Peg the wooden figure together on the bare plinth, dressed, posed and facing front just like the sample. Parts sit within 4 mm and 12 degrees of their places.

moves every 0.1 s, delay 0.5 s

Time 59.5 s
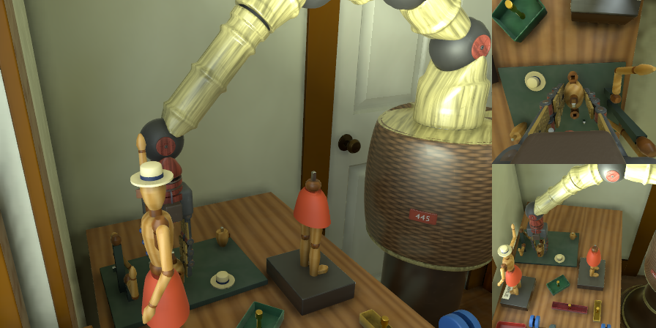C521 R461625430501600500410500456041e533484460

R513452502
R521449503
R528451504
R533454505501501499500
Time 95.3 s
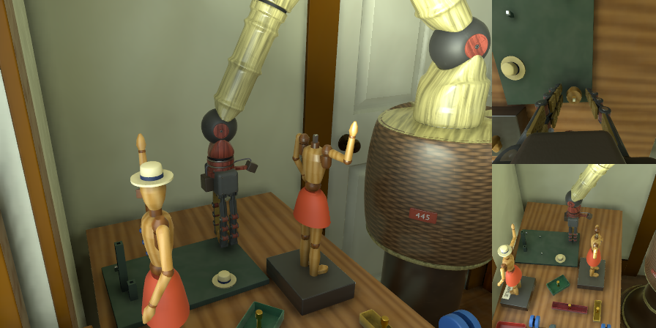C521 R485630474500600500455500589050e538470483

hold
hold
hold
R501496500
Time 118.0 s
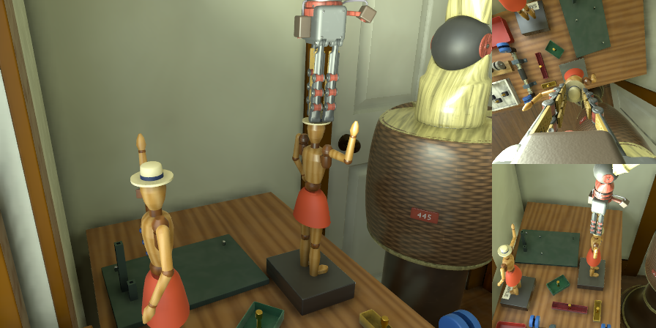C521 R533543438499600500481500598038e607416486

R525467518
R536474526
R542483530
R541491529
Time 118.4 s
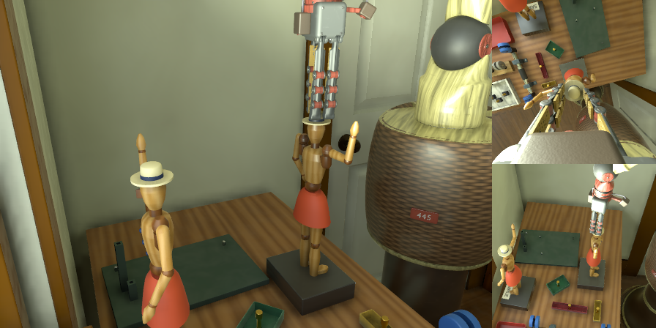C521 R533539438499600500481500598040e608415486

R536495526
R528498521
R521499516
R511499509
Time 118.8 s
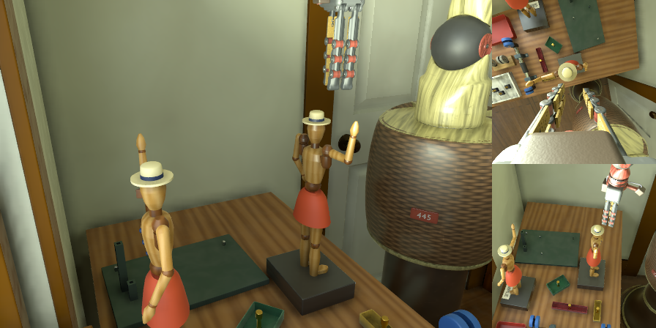C521 R544528445499600500481500598040e622412495

R504499504
hold
hold
hold
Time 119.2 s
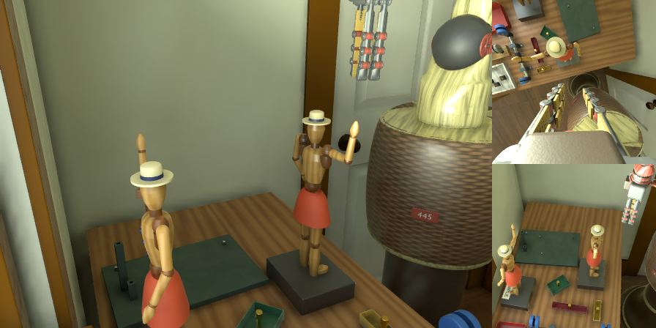C521 R558526455498600500481500598040e638413505

hold
R501498503
hold
R500499502
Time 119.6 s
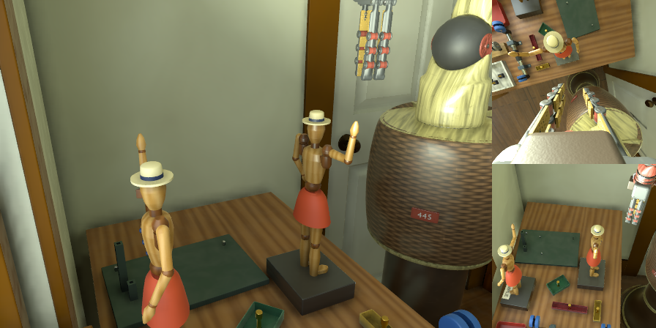C521 R560526456499600500481500598040e640413507

hold
hold
hold
hold
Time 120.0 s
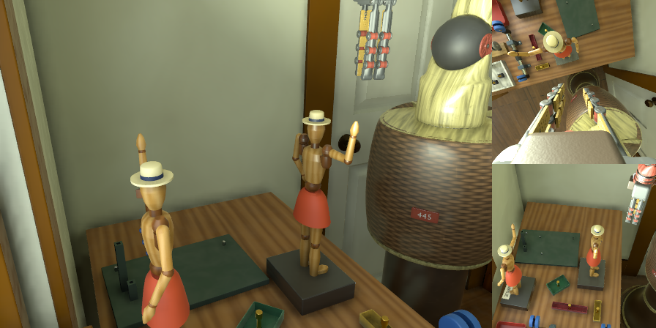C521 R560526456499600500481500598040e641413507

hold
hold
hold
hold
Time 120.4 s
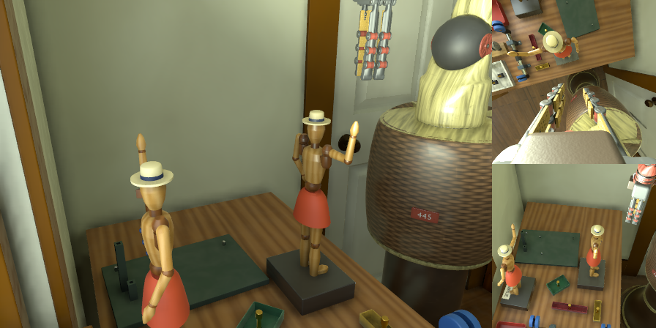C521 R560526456499600500481500598040e641413507

hold
hold
hold
hold
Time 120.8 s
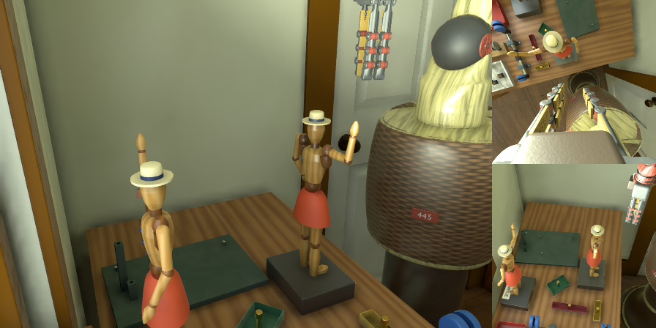C521 R560526456499600500481500598040e641413507

hold
hold
hold
hold
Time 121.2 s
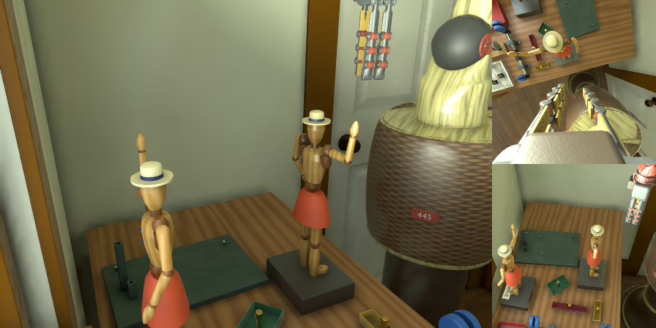C521 R560526456499600500481500598040e641413507

done
